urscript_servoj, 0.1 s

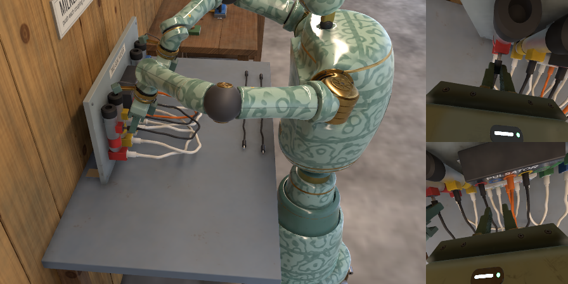R joints 117 10 -111 78 -110 83 -136, 587 -31 241, 35 -1 -93, -2 -100 1, 24. L joints 108 25 -108 77 -115 78 -150, 630 147 192, 35 -1 -94, -3 -100 0, 14. Torso joints 351. Base. Camera 339 1166 983, 3 -77 -64, -100 -5 1
servoj([2.0428, 0.1687, -1.9341, 1.3576, -1.9161, 1.4552, -2.3670]) # right
rq_move(200) # right
servoj([1.8852, 0.4350, -1.8850, 1.3516, -2.0142, 1.3695, -2.6125]) # left
rq_move(223) # left
set_torso([0.351])
set_base([0.000, 0.000, 0.0000])

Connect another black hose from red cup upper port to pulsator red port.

servoj([2.0411, 0.1669, -1.9343, 1.3527, -1.9151, 1.4549, -2.3700]) # right
servoj([1.8783, 0.4196, -1.8826, 1.3119, -2.0045, 1.3662, -2.6360]) # left
rq_move(255) # left
set_base([0.000, 0.000, 0.0001])
